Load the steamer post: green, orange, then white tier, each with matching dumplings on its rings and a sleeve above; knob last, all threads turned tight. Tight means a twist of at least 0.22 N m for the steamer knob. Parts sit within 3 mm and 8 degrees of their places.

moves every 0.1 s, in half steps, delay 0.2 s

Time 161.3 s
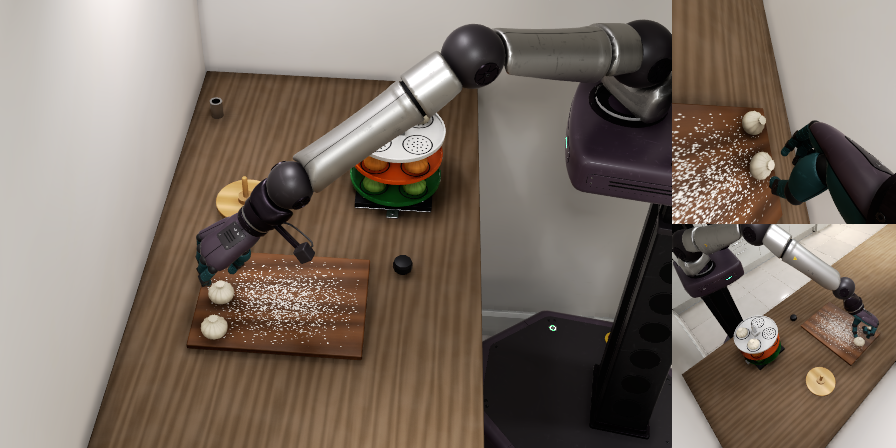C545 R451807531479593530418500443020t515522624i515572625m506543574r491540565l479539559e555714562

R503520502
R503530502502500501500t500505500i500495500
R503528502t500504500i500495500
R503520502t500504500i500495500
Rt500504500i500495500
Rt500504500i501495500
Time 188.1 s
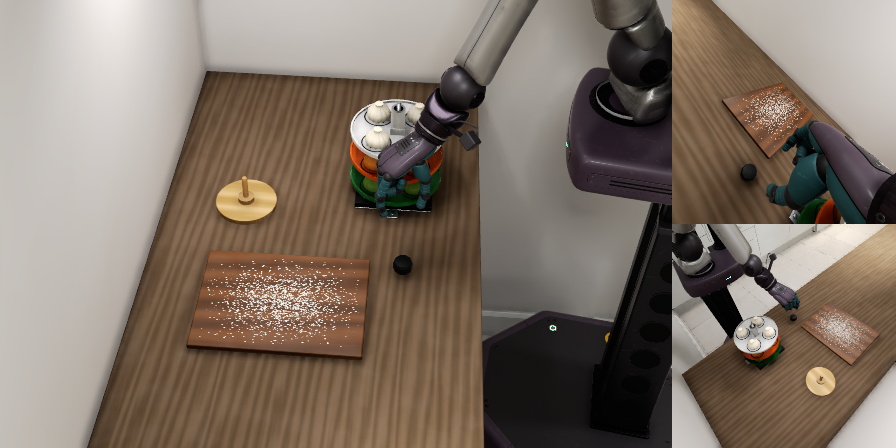C545 R530793555504599490405500468035t515512624i515581626m506544574r490540566l479539559e588662586

R506550490507486504500
R505526499
hold
hold
hold
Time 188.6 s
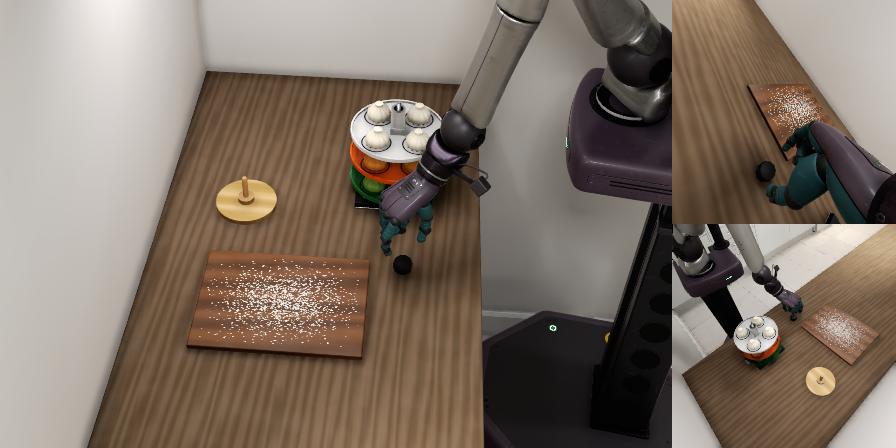C545 R532807550501600500412500453035t515512624i515581626m506544574r490540566l479539559e579671571

Rt500499500i500501500m500500501
Rt500494501i501508501m500501512
Rt500486501i504516501m499514535
Rt500480499i505517499m499537546
Rt500482498i506515498m501557536
Ri505509498m502546516
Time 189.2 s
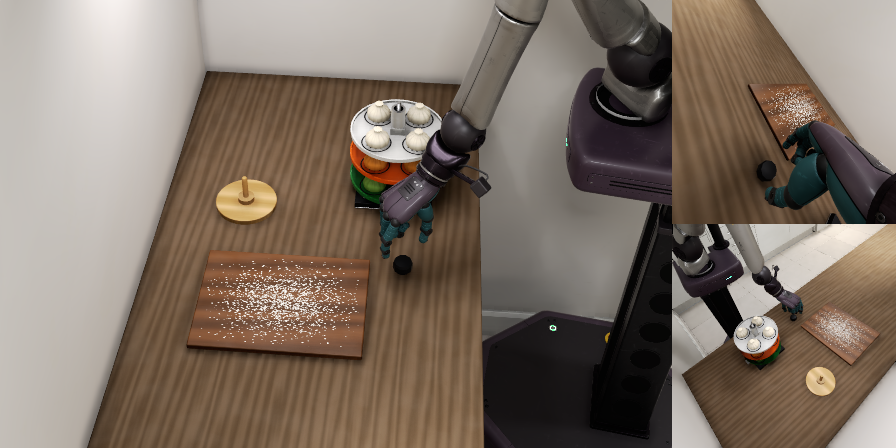C545 R532808550500600500412500453047t515506625i517590627m505545590r490540566l479539559e579672571

Ri503505499m501528502
hold
hold
R502506501t500516501i500489501m500489499
R502514501501500503500i500488501m500488500
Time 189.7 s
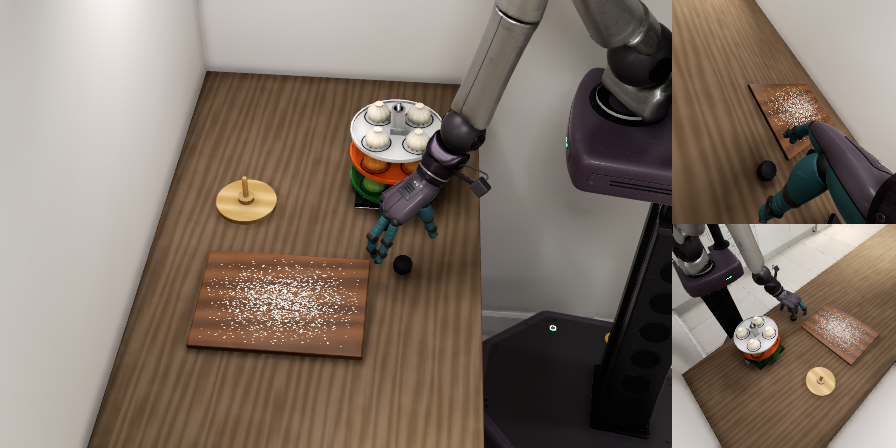C545 R532808550501600500412500453096t515488623i524606624m506605626r490540566l479539559e579672571

R502522501t500514500i500488500m500488500
R502526501t500512500i500489500m500488500
R502526504t500507500i500488500m500488500
R502526504t500507500i500490500m500489500
R503524502t500504500i500496500m500495500
